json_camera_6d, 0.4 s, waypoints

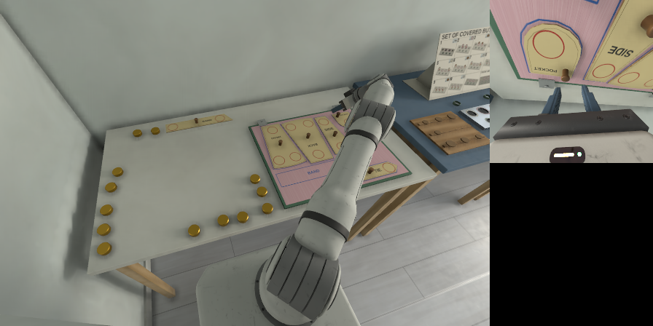R 434 -256 1039, -31 14 94, -83 46 -33, 40. Base. Camera 718, 0 -62 -78
{"arm": {"position": [0.434, -0.256, 1.039], "rotation": [0.474, 0.880, 0.027, -0.826, 0.455, -0.334], "gripper": 0.040}, "base": [0.000, 0.000, 0.000]}

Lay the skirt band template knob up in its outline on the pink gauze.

{"arm": {"position": [0.316, -0.260, 1.025], "rotation": [0.826, 0.551, 0.116, -0.500, 0.812, -0.300], "gripper": 0.040}, "base": [0.000, 0.000, 0.000]}
